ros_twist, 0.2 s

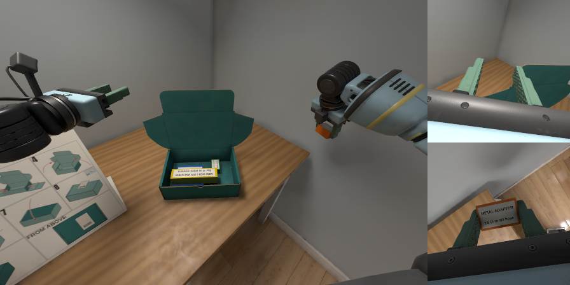R 582 -483 984, 8 -39 -92, -98 -19 0, 54. L 607 187 1162, 91 -41 -9, -41 -91 0, 47. Base. Head -8 42. Camera 192 -12 1328, 74 -10 -67, -14 -99 0

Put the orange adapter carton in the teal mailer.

right_twist: {linear: {x: 0.000, y: 0.000, z: 0.000}, angular: {x: 0.00, y: 0.00, z: 0.00}}
right_gripper: {position: 0.052}
left_twist: {linear: {x: 0.000, y: 0.000, z: 0.000}, angular: {x: 0.00, y: 0.00, z: 0.00}}
left_gripper: {position: 0.047}
cmd_vel: {linear: {x: -0.063, y: 0.090}, angular: {z: -0.32}}
head: {pan: 0.00, tilt: 0.00}
